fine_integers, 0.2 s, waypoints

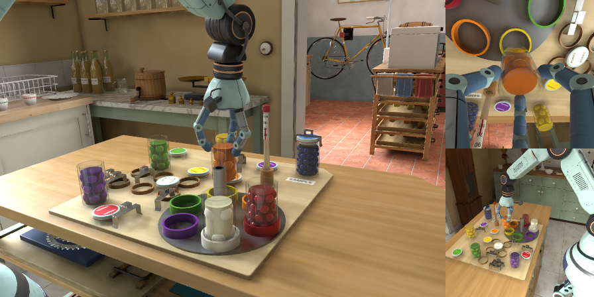R 517 -105 133, 5 12 -99, 34 93 13, 52, tips 0 -36 146, 32 17 146, -26 15 146. Base. Camera -143 -511 366, 81 51 -30, 52 -85 -4
51719,-10476,13297,5354,30614,1956,5205,0,-3579,14597,3164,1735,14607,-2603,1534,14614,0,0,0

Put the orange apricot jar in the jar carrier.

50600,-15364,13238,5367,30652,1876,3723,0,-2369,14229,1591,800,14095,-1074,788,14069,5,1,0
